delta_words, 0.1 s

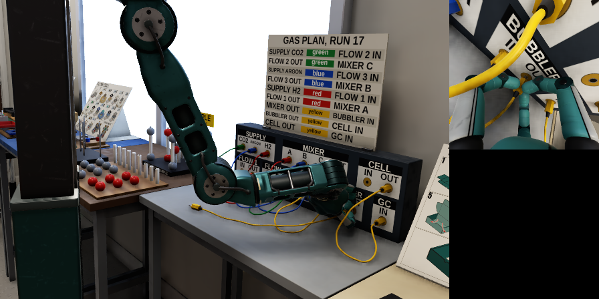R 350 408 1100, 66 52 54, 73 -28 -62, 9, tips 0 -17 137, 5 3 132, -14 8 136. Base. Camera 456, 1 22 98, 100 -3 0

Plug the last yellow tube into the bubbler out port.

R right 5 up 2 away 2 tipaway 0 close 9t500507496i499499499m510494494 B500500500
